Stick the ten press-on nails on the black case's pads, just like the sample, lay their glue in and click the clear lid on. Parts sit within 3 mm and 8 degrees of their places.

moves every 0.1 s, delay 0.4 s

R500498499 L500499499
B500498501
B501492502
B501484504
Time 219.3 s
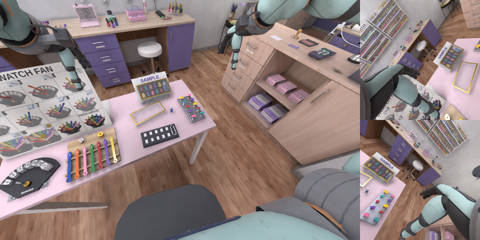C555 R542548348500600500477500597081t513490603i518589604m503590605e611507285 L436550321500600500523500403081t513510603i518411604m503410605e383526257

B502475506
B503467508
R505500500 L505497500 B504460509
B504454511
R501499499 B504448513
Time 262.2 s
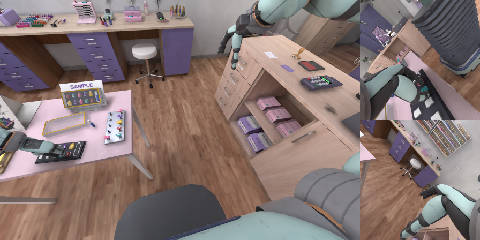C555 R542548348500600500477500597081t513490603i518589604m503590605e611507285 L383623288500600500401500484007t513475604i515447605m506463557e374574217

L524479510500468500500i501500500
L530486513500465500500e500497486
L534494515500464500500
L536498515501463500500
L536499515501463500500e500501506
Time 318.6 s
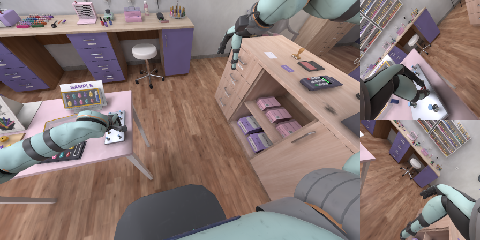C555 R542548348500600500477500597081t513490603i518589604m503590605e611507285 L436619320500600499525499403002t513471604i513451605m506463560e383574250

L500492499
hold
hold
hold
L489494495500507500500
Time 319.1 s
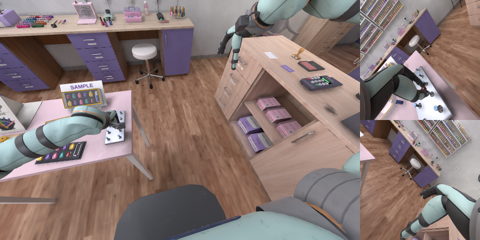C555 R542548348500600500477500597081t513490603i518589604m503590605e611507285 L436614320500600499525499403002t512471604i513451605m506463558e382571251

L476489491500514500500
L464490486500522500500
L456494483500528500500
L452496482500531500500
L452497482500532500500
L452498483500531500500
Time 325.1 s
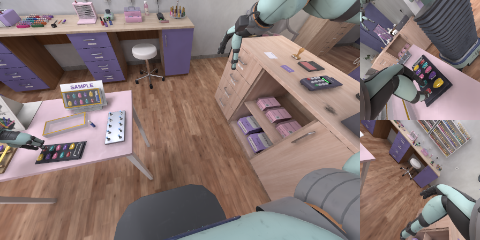C555 R542548348500600500477500597081t513490603i518589604m503590605e612507286 L362618294500600500402500482007t513475605i515447606m506463558e372560230

L501499499t500496500i497502500m500500505
L501502494t500494500i497505500
L502504489500501500500t500494500i498505500
L502505487t500494498i500506498e498498492
L502506487500501500500t501484494i502516494m500500498e498498492
L502506487t500499500i500501500m499500500
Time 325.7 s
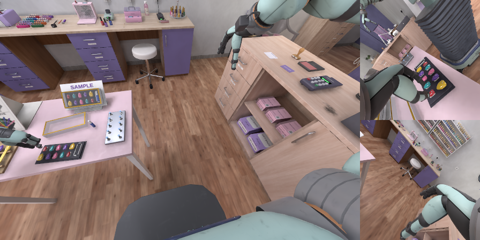C555 R542548348500600500477500597081t513490603i518589604m503590605e612507286 L362615294500600500402500482007t513474605i516447606m506463559e371559230

L502505488
L502505493m500500501
L501505497
L501504499
L501503499
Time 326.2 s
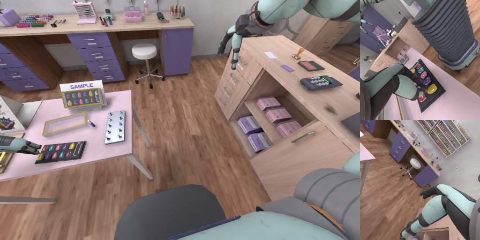C555 R542548348500600500477500597081t513490603i518589604m503590605e612507286 L363619288500600500401500484000t513465603i514456604m505463561e370558224

L501502499
L501502499
hold
Lt500501500
hold
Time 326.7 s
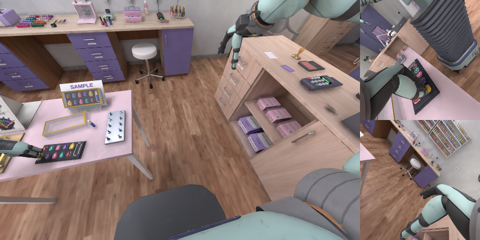C555 R542548348500600500477500597081t513490603i518589604m503590605e612507285 L363622286500600500401500484000t513468604i514454605m505463562e370559223

L500500499i499499500
L500494499
L503488500
L514490501
L524497502
L519501501
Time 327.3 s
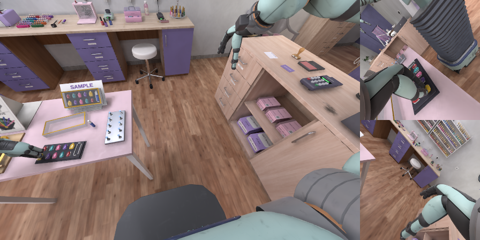C555 R542548348500600500477500597081t513490603i518589604m503590605e611507286 L363622287500600500401500484000t512468604i514454605m505463562e370559223

L508504500
L502504500
L500503500
L500503499
L501503499
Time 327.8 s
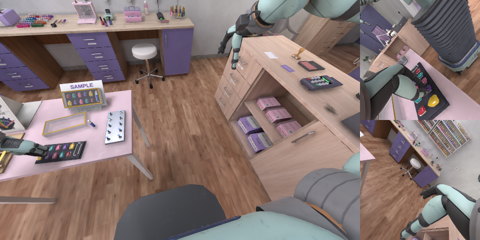C555 R542548348500600500477500597081t513490603i518589604m503590605e611507286 L370620287499600500401499484000t512468604i513453605m505463562e370557221

hold
Lt500499500
L500501499
L500500499
L500493499t501499500
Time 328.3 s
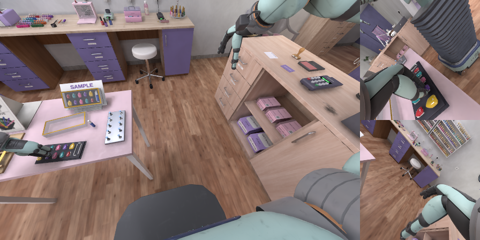C555 R542548348500600500477500597081t513490603i518589604m503590605e611507285 L370623288500600500401500484000t512468604i513453605m505463562e370559221

L503487499
L513490501i500501500
L522497502
L517502501
L507503500
L502504499t500501500
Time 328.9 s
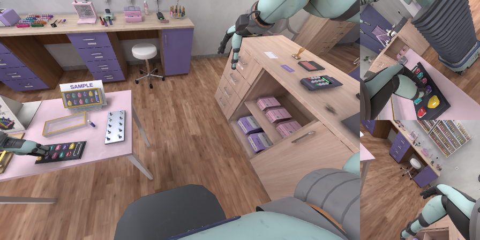C555 R542548348500600500477500597081t513490603i518589604m503590605e612507285 L370620288500600500401500484000t513468604i513453605m505463562e370558221

L500504499
L500503499
L501502499
Li500499500
L500501499i500499500
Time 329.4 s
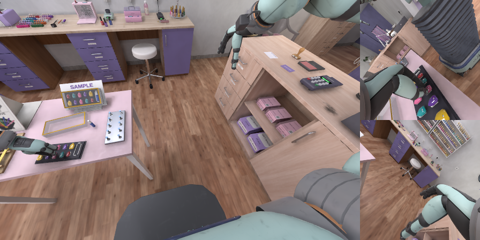C555 R542548348500600500477500597081t513490603i518589604m503590605e611507285 L377621289500600500401500484000t513468604i514454605m505463562e370558220

Lt500499500
L500500499
L501493499
L503487499t499500500
L513490501
L523498502
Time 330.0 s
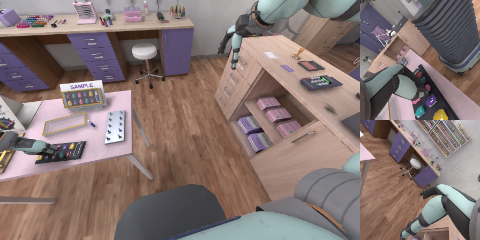C555 R542548348500600500477500597081t513490603i518589604m503590605e611507286 L376623289500600500401500484000t513468604i514453605m505463562e370559220

L518502502e501502501
L507503500e501502502
L501504499e501503502
L500504499e501505502
L500503500e501504502
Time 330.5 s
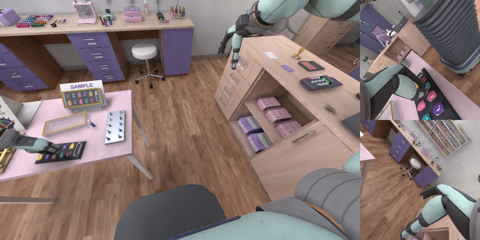C555 R542548348500600500477500597081t513490603i518589604m503590605e612507286 L382620289499600500401499484000t512468604i514453605m505463562e370557219

L500502499e500501503
L501501499t501500500e500501503
Le501503501
L500501499
L500500499
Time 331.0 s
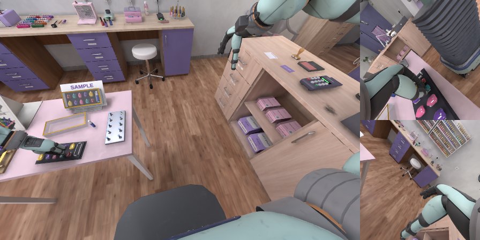C555 R542548348500600500477500597081t513490603i518589604m503590605e611507286 L383623290500600500401500484000t512468604i514453605m505463562e370559220

L500493499
L500487499
L501489499
hold
hold
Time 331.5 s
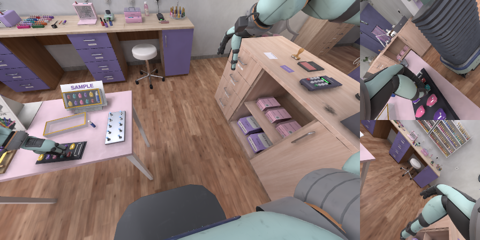C555 R542549348500600500477500597081t513490603i518589604m503590605e611508286 L383623290500600500401500484000t513468604i514453605m505463562e370559221

L500498499
L502498499
L513500500
L522502500
L516503500
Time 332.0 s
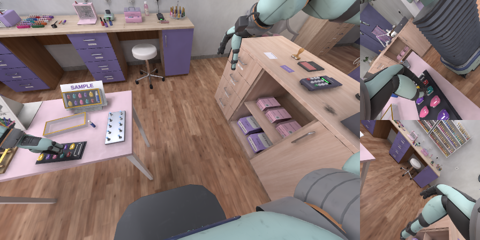C555 R542549348500600500477500597081t513490603i518589604m503590605e611508286 L383620290500600500401500484000t513468604i514453605m505463562e369557220

L506504500
L501504499
L500503499
L500503499
L501503499
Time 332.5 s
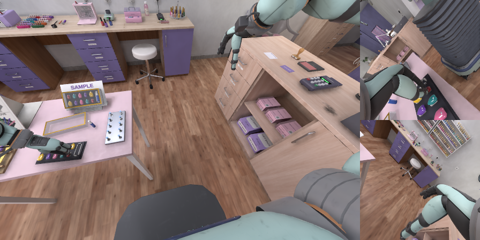C555 R542549348500600500477500597081t513490603i518589604m503590605e611508286 L389621290499600500401499484000t513468604i514453605m505463562e369558220

hold
Lt499500500
hold
L500500499
L500493499
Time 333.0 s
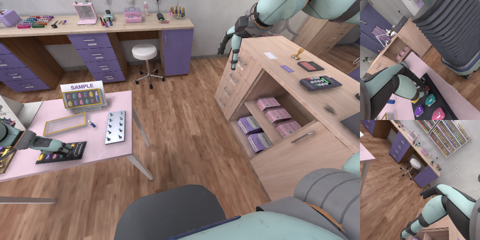C555 R542549348500600500477500597081t513490603i518589604m503590605e611508286 L389623290500600500401500484000t513468604i514453605m505463562e370559220

L500487502
L499490516
L498497528
L499501522
L500503508
L500503500
L500503498
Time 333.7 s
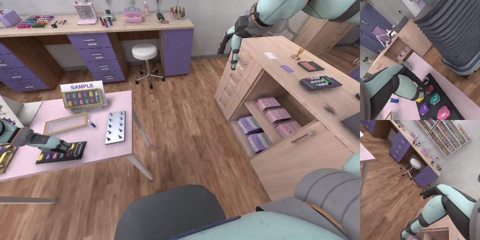C555 R542549348500600500477500597081t513490603i518589604m503590605e611508286 L389620293500600500401500484000t512468604i514453605m505463562e370559222

L501503498
L501503499
Lt501500500
L500502499
hold
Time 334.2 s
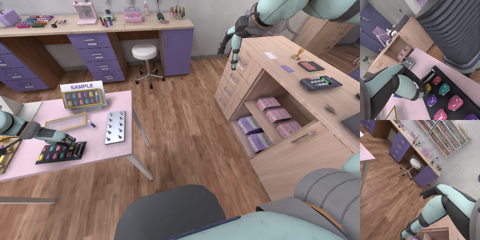C555 R542549348500600500477500597081t513490603i518589604m503590605e611508286 L388622299500600500401500484000t512468604i514453605m505463562e371563228

L500500499
L500494499
L498488499
L487490497
L478497494
L484503495
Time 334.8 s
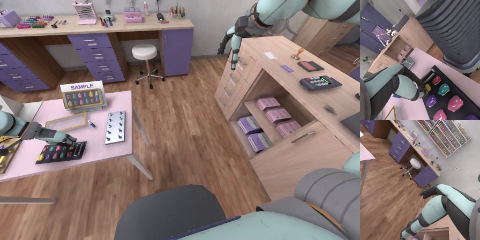C555 R542549348500600500477500597081t513490603i518589604m503590605e611508286 L388623299500600500401500484000t513469604i514453605m505463562e371563228

L495504498
L500504499
L501503499
L501503499
L501503499
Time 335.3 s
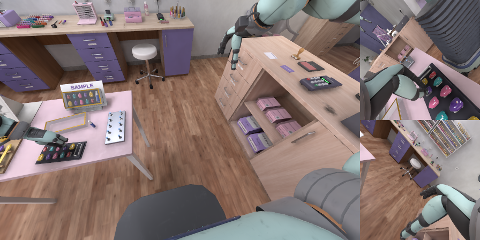C555 R542549348500600500477500597081t513490603i518589604m503590605e611508286 L382621298500600500401500484000t513469604i514453605m505463562e371562227

L500502499
Lt500499500
hold
L500500499
L500494499
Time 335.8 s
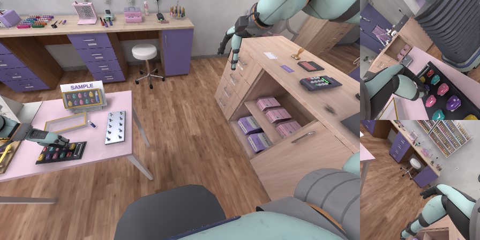C555 R542549348500600500477500597081t513490603i518589604m503590605e611508286 L381623298500600500401500484000t513469604i514453605m505463562e371563228

L498488499
L487490497
L478497495
L484502496
L495504498
L500504499
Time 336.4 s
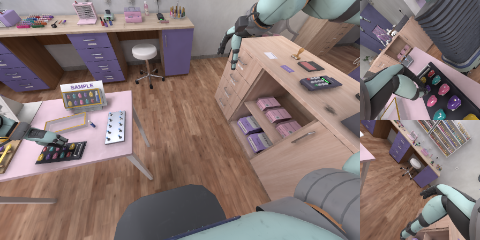C555 R542549348500600500477500597081t513490603i518589604m503590605e611507286 L381621298500600500401500484000t513468604i514453605m505463562e371562227

L501503500
L501502499
L501503499
hold
hold
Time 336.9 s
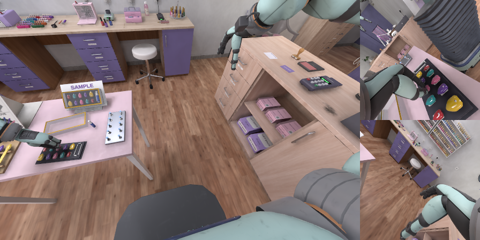C555 R542549348500600500477500597081t513490603i518589604m503590605e611508286 L375622297500600500401500484000t513468604i514453605m505463562e372562228

hold
L500500499
L501494499
L501488499t499500500
L500489499
hold
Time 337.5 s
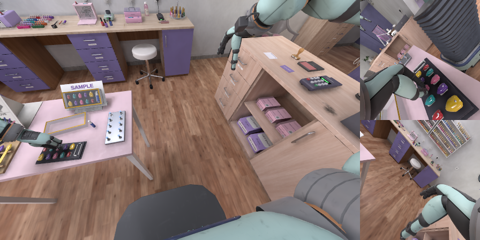C555 R542549348500600500477500597081t513490603i518589604m503590605e611508286 L374623297500600500401500484000t513468605i514453605m505463562e371563229

Lt501500500
Lt501500500
L499499499
L489500498
L480501496
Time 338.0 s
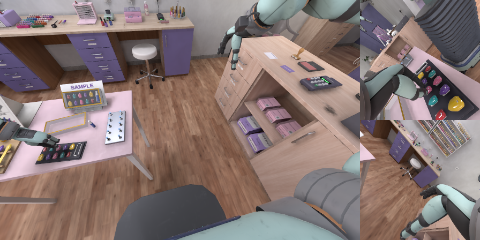C555 R542549348500600500477500597081t513490603i518589604m503590605e611508286 L375620297500600500401500484000t512468604i514453605m505463562e371561228

L485503497
L495503499
L501503499
L501503499
L501503499e500500503
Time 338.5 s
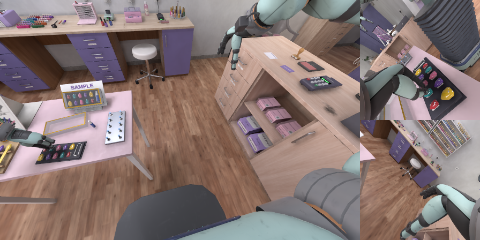C555 R542549348500600500477500597081t513490603i518589604m503590605e611508286 L369621296500600500401500484000t513468604i514453605m505463562e372562229

L501503499
hold
hold
hold
L500500499
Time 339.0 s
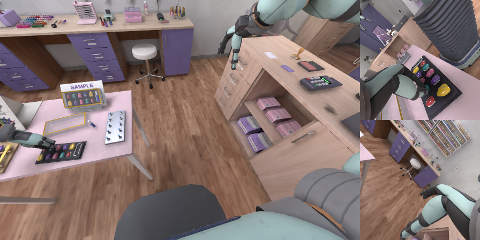C555 R542548348500600500477500597081t513490603i518589604m503590605e611507286 L368623296500600500401500484000t513468604i514453605m505463562e372562230

L500494499t499500500
L498488499
L488490497
L479497495
L485502496
L495504498500500500500t501500500
L500504500
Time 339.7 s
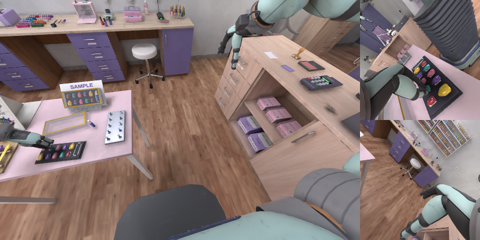C555 R542548348500600500477500597081t513490603i518589604m503590605e611507285 L368620296500600500401500484000t512468604i514453605m505463562e372561230

L501503499
L502503499
L501503499
hold
hold
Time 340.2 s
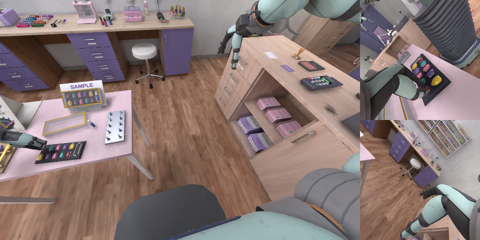C555 R542548348500600500477500597081t513490603i518589604m503590605e612507285 L362622295500600500401500484000t513468604i514453605m505463562e372562232

hold
L501500499
L501494499
L501487499t500499500
L501488499
hold
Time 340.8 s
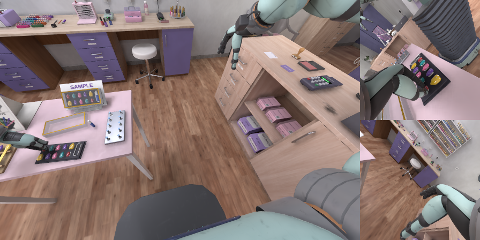C555 R542548348500600500477500597081t513490603i518589604m503590605e611507286 L362623295500600500401500484000t513468604i514453605m505463562e372563233

hold
hold
L501490499t500501500
L501482499
L501486499
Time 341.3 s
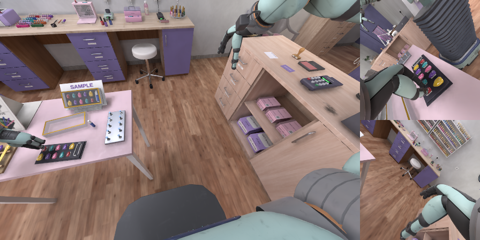C555 R542548348500600500477500597081t513490603i518589604m503590605e612507285 L362619295500600500401500484000t513468605i514453605m505463562e372561231

hold
hold
hold
L506493502505494501500t500506500i499494500
L512487505510489502500t500511500i499489500
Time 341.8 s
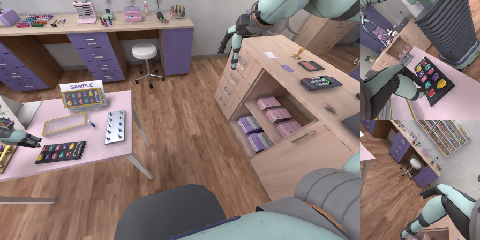C555 R542548348500600500477500597081t513490603i518589604m503590605e612507285 L362615295500600500401500484000t513468605i514453605m505463562e371558231

L519485508511488503500t500512500i499488500
L526487512511488503500t500508500i500492500
L529491515512487503500e498490480
L529496516511487504500i500499500e499491484
L529498515511488505500e499494490
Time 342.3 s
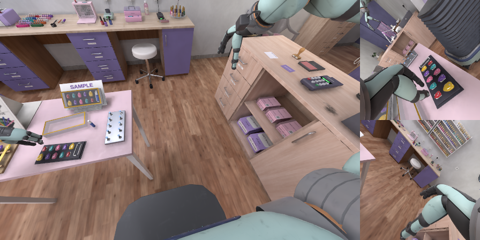C555 R542548348500600500477500597081t513490603i518589604m503590605e612507285 L365612297497600509404500474008t513475605i513446605m505463562e370556225

L529499515511488505500e499494494
L530499516511487505500e500496500
L530499516510487506500
L531498515510488507500
L532499516510488507500
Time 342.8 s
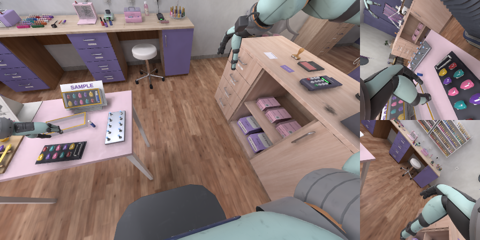C555 R542548348500600500477500597081t513490603i518589604m503590605e611507286 L380610306484595526412499452017t513481605i513441605m505463562e369551215

L531499517509488507500
L530499517509488508500
L528499518509488508500
L525501518509487509500
L514505515508487510500
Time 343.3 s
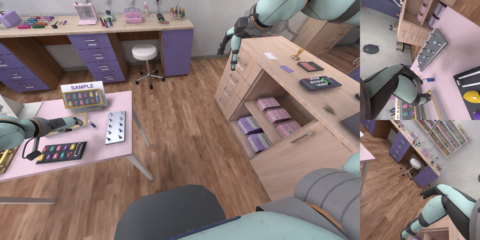C555 R542549348500600500477500597081t513490603i518589604m503590605e611508286 L395610316466587536426499433017t513481605i513441605m505463562e369551218

L503508511507488509500
L497508506504492505500
L496505502502497502500
L497502500
hold
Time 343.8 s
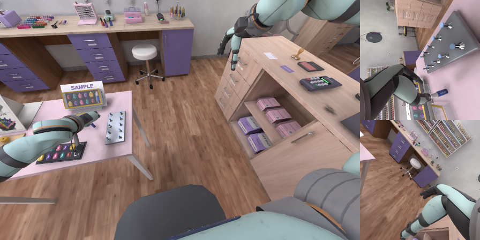C555 R542549348500600500477500597081t513490603i518589604m503590605e611508286 L406612326444573538444500417017t513481605i513441605m505463562e375573229

hold
hold
hold
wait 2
L499499499
hold
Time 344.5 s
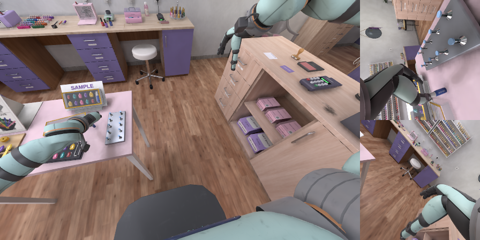C555 R542549348500600500477500597081t513490603i518589604m503590605e611508286 L404614327440571537448500415017t513481605i513441605m505463562e377579230

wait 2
L501489496
L502483492
L503492490
L503504489
L502508492
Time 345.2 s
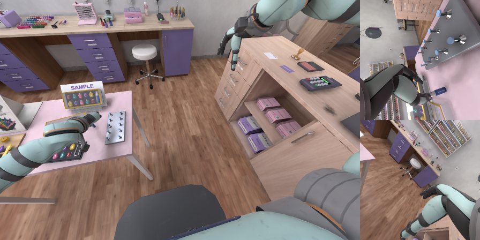C555 R542549348500600500477500597081t513490603i518589604m503590605e611508286 L404614327440571537448500415017t513481605i513441605m505463562e377578230

L501507496
L500504499
hold
hold
hold
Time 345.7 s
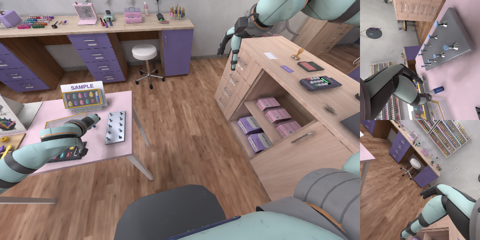C555 R542549348500600500477500597081t513490603i518589604m503590605e611508286 L405613323440571537448500415017t513481605i513441605m505463562e376578227

L496505501
L492512504
L490513506
L491511505500501500500
L493507503
L495504502
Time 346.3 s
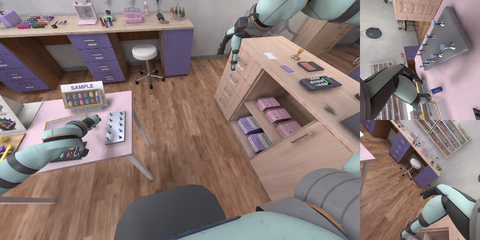C555 R542549348500600500477500597081t513490603i518589604m503590605e611508286 L405615323440571537448500415017t513481605i513441605m505463562e377579227

hold
hold
hold
Lt500494500i500505500
hold
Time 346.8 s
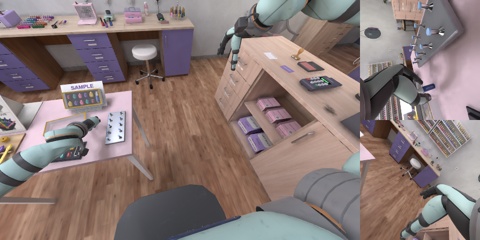C555 R542549348500600500477500597081t513490603i518589604m503590605e611508286 L400621326440571537447500415017t513481605i513441605m505463562e377580227

Li500505500
Lt500496500i500505500
Lt500496500i500505500
Lt500496500i501505500
Lt500495500i501505500
Lt500496499i501504499
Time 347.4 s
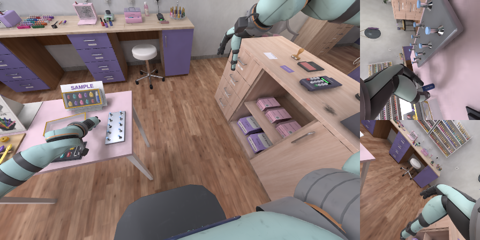C555 R542549348500600500477500597081t513490603i518589604m503590605e611508286 L400622326440571537447500415009t513475605i513445605m505463562e377580227

Lt500496499i500505499m500500498
Lt500495498i500506498m500500497
L500497499t500495499
L500493499m500500497
L500487499i501504499
